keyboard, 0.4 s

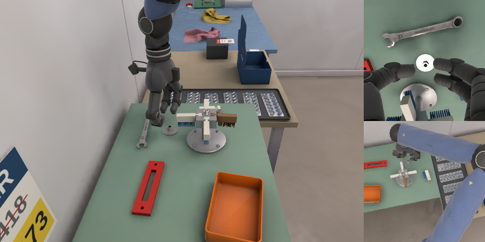R -68 428 602, 0 100 -1, 34 1 94, 30, tips 0 -27 158, 15 24 160, -15 28 160. Base. Camera 1360, -3 59 80, 100 5 0

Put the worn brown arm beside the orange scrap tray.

> d33 r70 s11 q3 x2
